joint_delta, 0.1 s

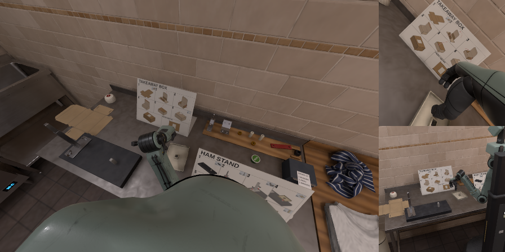R joints -56 5 137 -30 -110 22, 383 294 106, 6 -6 -100, 97 25 5, 61, tips 19 16 148, 30 96 150, 8 96 150, -13 49 80. Torso joints 621. Base. Head 24 53. Camera 99 31 743, 55 24 -80, 41 -91 0

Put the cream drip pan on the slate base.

R510448525490498508500t500500500i500500500m500500500r500500500 B500500500
